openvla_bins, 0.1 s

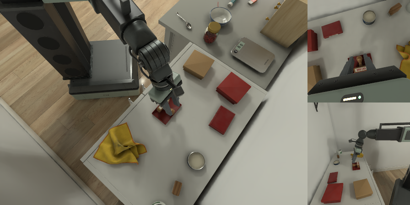R 71 19 665, 27 54 79, -64 72 -27, 36. Camera 706, 1 -34 -94

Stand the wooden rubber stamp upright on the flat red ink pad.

128 128 129 128 128 128 83
